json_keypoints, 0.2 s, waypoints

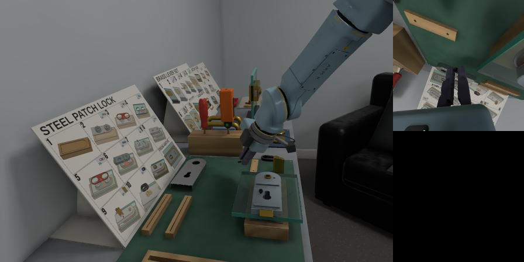R 636 -145 64, 50 6 -86, -74 55 -39, 8. Base. Camera 231 416 403, 68 -65 -34, -71 -70 -8
{"arm": {"points": [575.6, -151.9, 167.4, 646.1, -152.2, 69.3, 625.8, -137.0, 58.5]}, "base": [0.0, 0.0, 0.000]}

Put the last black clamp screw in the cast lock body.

{"arm": {"points": [549.2, -134.7, 177.3, 622.9, -140.7, 82.3, 606.9, -135.4, 71.6]}, "base": [-0.2, 0.2, 0.000]}
